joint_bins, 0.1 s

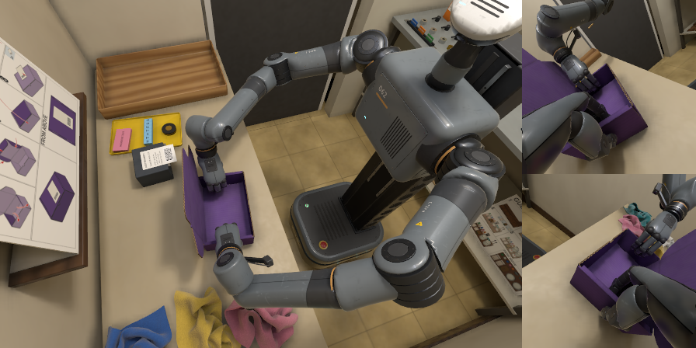R joints 54 40 -49 84 84 -76 -46, 604 -100 36, 0 -18 -98, 1 98 -18, 4, tips 16 38 123, 25 59 124, 6 59 123, -13 56 120. L joints 91 50 -126 68 -3 50 72, 609 126 44, 0 -5 -100, 3 100 -5, 4, tips 17 -37 121, 24 -57 123, 6 -59 122, -14 -61 121. Torso joints 608. Base. Camera 617 345 857, -17 -46 -87, -96 29 4

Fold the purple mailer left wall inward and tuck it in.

128 128 128 128 128 128 128 0 128 128 128 128 128 128 128 128 128 128 128 128 128 123 127 120 128 133 127 0 128 130 129 129 127 129 128 127 129 128 128 128 128 128 128 128
